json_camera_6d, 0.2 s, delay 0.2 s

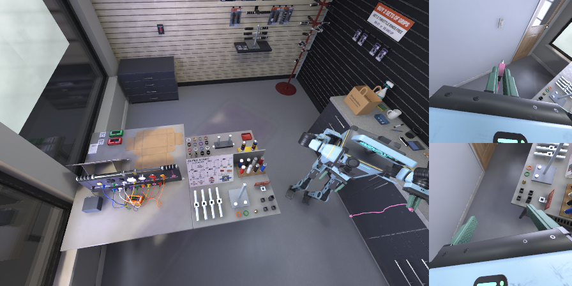R 795 285 1251, -53 77 36, -64 -64 42, 108. L 1097 356 1001, -49 87 -9, -85 -45 27, 12. Base. Camera 1642, 3 -57 -82
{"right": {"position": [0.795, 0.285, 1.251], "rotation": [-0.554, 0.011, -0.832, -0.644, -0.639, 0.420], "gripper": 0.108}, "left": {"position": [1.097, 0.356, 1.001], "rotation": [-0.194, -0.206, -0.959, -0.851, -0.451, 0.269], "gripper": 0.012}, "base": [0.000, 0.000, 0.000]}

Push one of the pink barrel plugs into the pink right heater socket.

{"right": {"position": [0.795, 0.285, 1.251], "rotation": [-0.554, 0.011, -0.832, -0.644, -0.639, 0.420], "gripper": 0.108}, "left": {"position": [1.098, 0.356, 1.001], "rotation": [-0.194, -0.206, -0.959, -0.851, -0.451, 0.269], "gripper": 0.000}, "base": [0.001, 0.001, -0.003]}
